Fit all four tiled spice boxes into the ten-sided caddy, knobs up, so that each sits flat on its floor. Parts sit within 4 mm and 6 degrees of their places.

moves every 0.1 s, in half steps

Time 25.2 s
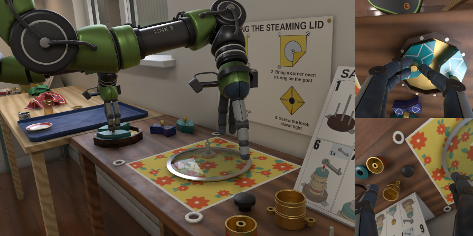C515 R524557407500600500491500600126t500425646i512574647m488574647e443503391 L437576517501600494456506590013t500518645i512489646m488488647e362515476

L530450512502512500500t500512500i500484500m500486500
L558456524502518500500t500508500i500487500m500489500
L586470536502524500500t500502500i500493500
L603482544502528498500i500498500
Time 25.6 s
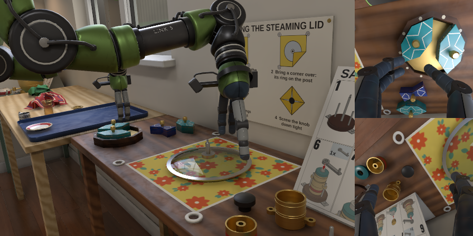C515 R524557406500600500491500600126t500425646i512574647m488574647e443503391 L447569522500600494466505594034t500527645i512475647m488476647e370516479

L613490548504530499500
L615494548504532499500
L615496546504532499500
L615496546504532499500
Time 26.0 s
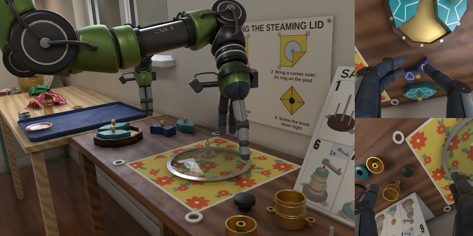C515 R524557407500600500491500600126t500425646i512574647m488574647e443503391 L468568531499600496485504599033t500526645i512475647m488475647e387514485

L616498549504532499500
L616500549505532497500
L613506548505530497500
L605514544505528497500
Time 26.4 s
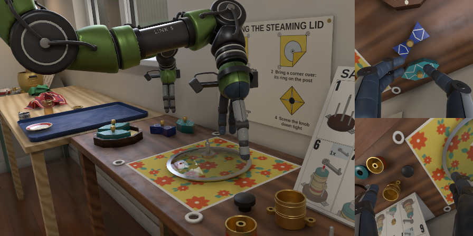C515 R524557407500600500491500600126t500425646i512574647m488574647e443503391 L488569539499600499504501600033t500526645i512475647m488475647e405508492

L581528533503524496500
L553534521503516496500
L525528509
L507514504500504498500
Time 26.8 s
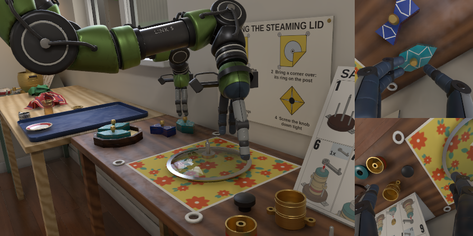C515 R524557407500600500491500600126t500425646i512574647m488574647e443503390 L498574543500600500513500599033t500526645i512475647m488475647e415502496

hold
hold
hold
L498508498t500497501i500504500m500505500
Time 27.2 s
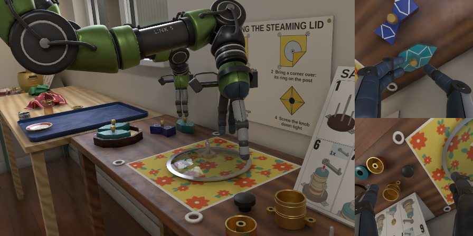C515 R524557407500600500491500600126t500425646i512574647m488574647e443503391 L498575543500600500514500599033t500526645i512475647m488475647e416502496

L500516498t500496501i500505500
L501524496t500496500i500505500m500506500
L498528498t500494500i500505500m500506500
L498524498t500494500i500505500m500506500
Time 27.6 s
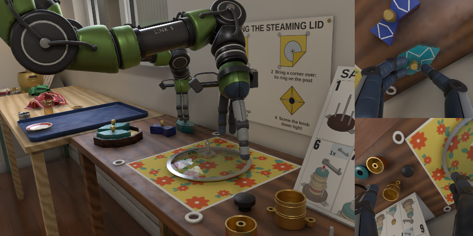C515 R524557407500600500491500600126t500425646i512574647m488574647e443503391 L498579543500600500514500599021t500520646i512481647m488482647e417502496

L498518500t500495500i500505500m500506500
Lt500494500i500505500m500506500
Lt500494500i500505500m500506500
Lt500499500i500505500m500506500
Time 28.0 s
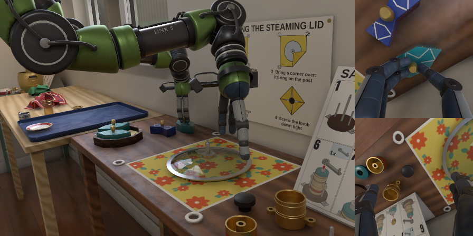C515 R524557407500600500491500600126t500425646i512574647m488574647e443503391 L498581543500600500514500599009t500514646i512487647m488489647e418501497

Li500505500m500501500
Lt500496498i500502499m500503498
Lt500489496i500505498m500506497
Lt500484494i500508496m500510496
Lt500488495i500507497m500508497
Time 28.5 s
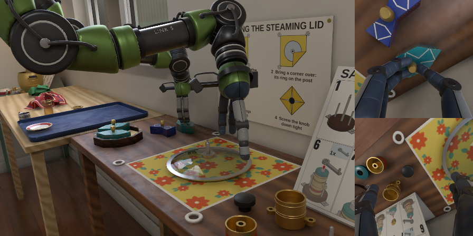C515 R524557407500600500491500600126t500425646i512574647m488574647e443503391 L498581543500600500514500599006t500512645i512488647m488490646e418501497

Lt500490496i500508497m500508497
hold
L498494498
L498490498
L498478498
L496460499
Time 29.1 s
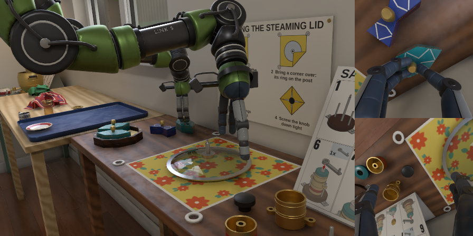C515 R524557407500600500491500600126t500425646i512574647m488574647e443503391 L498580543500600500514500599006t500512645i512488647m488490647e417501496

L488432498502502500500
L475412493500504500500t500490496i500509496m500509497
L442414484498510500500t500488495i500510496m500510496
L409430477498516502500t500487494i500511495m500511495
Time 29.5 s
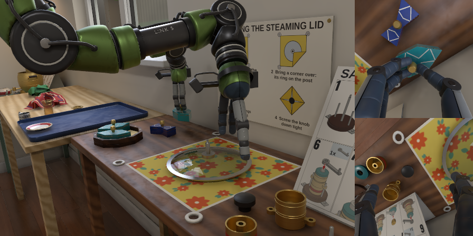C515 R524557407500600500491500600126t500425646i512574647m488574647e443503391 L495567542501600500516500599006t500512645i512488646m488490647e410506494

L382456469496518501500t500486494i500512495
L370476467496520501500m500511495
L366492466496520501500
L366500466495520503500
